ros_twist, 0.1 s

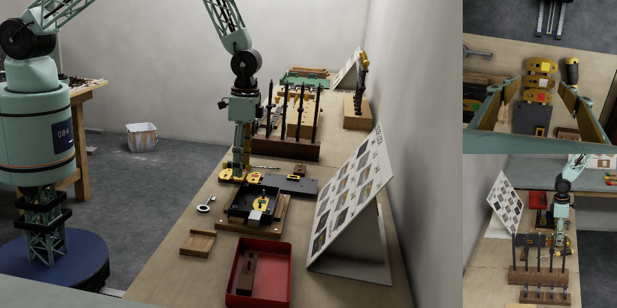R 830 -42 820, 0 -1 -100, 0 100 -1, 103. Base. Camera 1087 -1349 1362, -20 91 -35, 97 23 4

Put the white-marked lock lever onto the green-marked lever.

twist: {linear: {x: -0.001, y: -0.002, z: -0.045}, angular: {x: 0.00, y: 0.00, z: 0.00}}
gripper: {position: 0.103}
cmd_vel: {linear: {x: 0.000, y: 0.000}, angular: {z: 0.00}}
